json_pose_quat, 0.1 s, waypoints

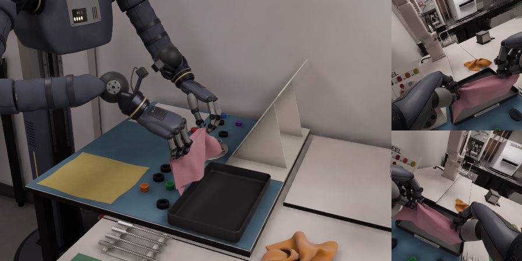R 578 -142 178, 11 33 -94, 97 18 17, 0, tips 13 52 119, 22 47 123, 3 57 126, -13 48 122, -28 50 109. L 555 -7 176, 21 -26 -94, -97 -18 -16, 0, tips 16 -52 122, 21 -70 125, 4 -66 125, -12 -65 122, -28 -67 109. Base. Camera 1152 -938 670, -50 76 -41, 83 56 2
{"right": {"position": [0.578, -0.142, 0.178], "rotation": [0.065, -0.620, -0.764, -0.166], "gripper": 0.000, "thumb": [0.013, 0.052, 0.119], "index": [0.022, 0.047, 0.123], "middle": [0.003, 0.057, 0.126], "ring": [-0.013, 0.048, 0.122], "little": [-0.028, 0.050, 0.109]}, "left": {"position": [0.555, -0.007, 0.176], "rotation": [0.032, 0.750, -0.639, 0.165], "gripper": 0.000, "thumb": [0.016, -0.052, 0.122], "index": [0.021, -0.070, 0.125], "middle": [0.004, -0.066, 0.125], "ring": [-0.012, -0.065, 0.122], "little": [-0.028, -0.067, 0.109]}, "base": [0.000, 0.000, 0.000]}

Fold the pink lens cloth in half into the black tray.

{"right": {"position": [0.577, -0.142, 0.179], "rotation": [0.069, -0.621, -0.763, -0.164], "thumb": [0.019, 0.071, 0.107], "index": [0.019, 0.034, 0.116], "middle": [0.004, 0.045, 0.120], "ring": [-0.013, 0.049, 0.122], "little": [-0.027, 0.050, 0.109]}, "left": {"position": [0.553, -0.007, 0.177], "rotation": [0.038, 0.751, -0.639, 0.161], "thumb": [0.016, -0.055, 0.121], "index": [0.021, -0.069, 0.125], "middle": [0.004, -0.063, 0.125]}}
